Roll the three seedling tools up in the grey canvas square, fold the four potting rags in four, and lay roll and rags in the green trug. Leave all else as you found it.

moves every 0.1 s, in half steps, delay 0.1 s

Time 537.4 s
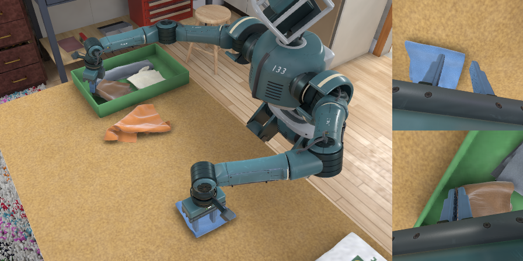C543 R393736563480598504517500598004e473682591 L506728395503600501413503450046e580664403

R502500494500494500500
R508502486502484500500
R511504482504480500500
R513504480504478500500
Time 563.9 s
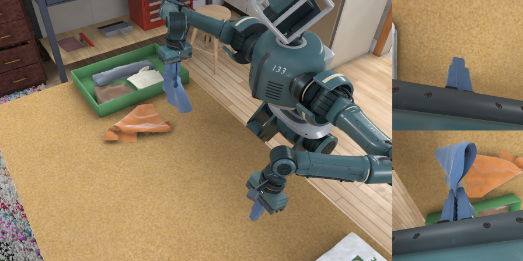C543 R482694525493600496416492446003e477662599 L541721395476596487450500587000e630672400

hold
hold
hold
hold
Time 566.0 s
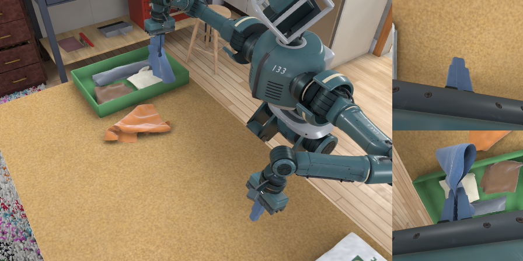C543 R465693576491599494418489444003e504676637 L541721395476596487450500587000e630672400

R506502572500500502500
R508502570
R510502562
R508502556e545504521 Le500502500
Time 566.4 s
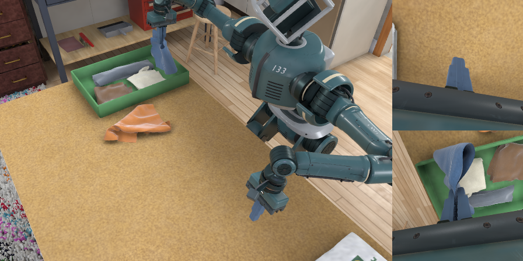C543 R466693589490599493418488444003e512678642 L541721395476596487450500587000e630672400

R503502546
R499504534
R495506522
R494508516e518494507 Le500502500
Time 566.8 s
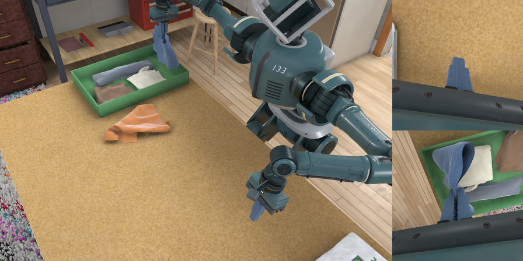C543 R467693600490599494418488444003e520679645 L541721395476596487450500587000e630673400

R494512514e518492505
R494518512e518492505
R494522510498500502500 Le502492502
R494524506
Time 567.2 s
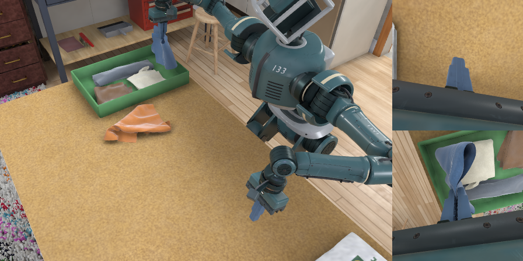C543 R465697603490599494418488444003e524678647 L541721395476596487450500587000e630673400

R496526504
R496526502
R498516500
hold
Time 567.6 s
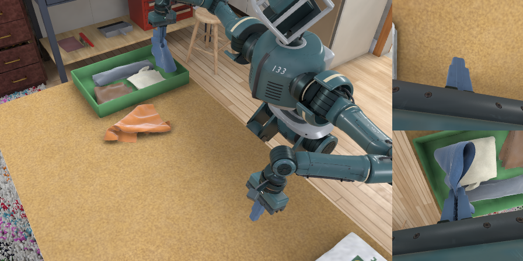C543 R464702604490599493418488444003e526678647 L541721395476596487450500587000e630672400

hold
hold
hold
hold
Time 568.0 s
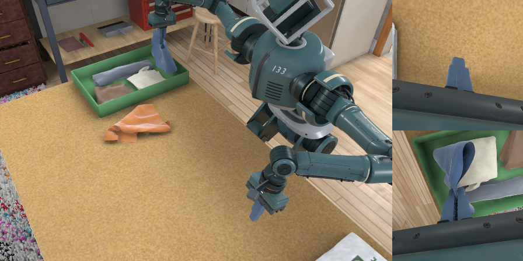C543 R464702604490599493418488444003e527678648 L541721395476596487450500587000e630672400

hold
hold
R500506500502500498500
R498514500502500496500
R496518498502500496500
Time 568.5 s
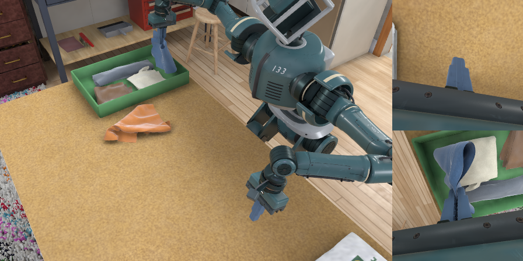C543 R464703604491599494418489444003e526678647 L541721395476596487450500587000e630672400

R494518496502500496500
R494516496502500496500
R492516496502500496500
R492516494504500496500
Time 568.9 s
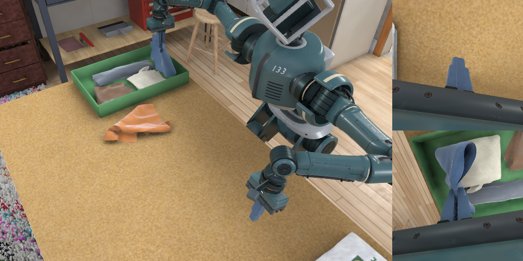C543 R463707603494600495418492444003e525677647 L541721395476596487450500587000e630672400

R490518492506500494500
R488518492506500492500
R486516492504500492500
R486516490504500492500
